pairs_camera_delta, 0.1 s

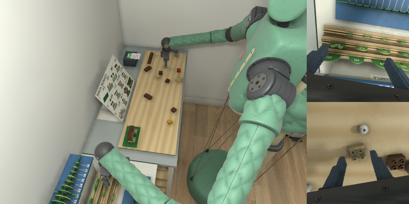R 106 -335 1968, 1 64 77, 0 77 -64, 48. L -203 346 1126, 1 64 77, -23 75 -62, 110. Base. Camera 2112, -1 -64 -77

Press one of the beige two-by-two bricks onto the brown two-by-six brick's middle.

R: position x=+0 y=+7 z=+8 | L: position x=+0 y=+0 z=+0 rotation rx=+0.1 ry=+0.1 rz=-0.1 | base forward=+0 left=+0 turn_left=+0.0
